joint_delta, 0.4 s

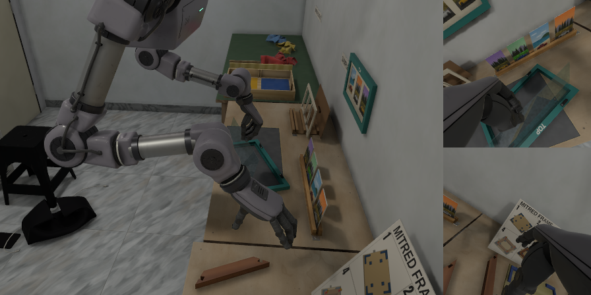R joints -32 14 132 6 -63 11, 311 -309 272, 0 0 -100, 100 0 0, 96, tips 15 -12 123, 26 105 124, 5 106 125, -16 106 122, -40 102 103. L joints -39 7 117 3 -63 21, 179 293 146, -34 -16 -93, -89 -25 37, 0, tips 15 -42 124, 21 -55 125, 5 -52 125, -11 -49 121, -29 -49 109. Torso joints 718. Base. Camera 349 -908 849, -18 83 -53, 98 21 0

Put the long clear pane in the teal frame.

Rt500500500 L487516493522527506500t502481492i499512495m500506497r500502499l500499500
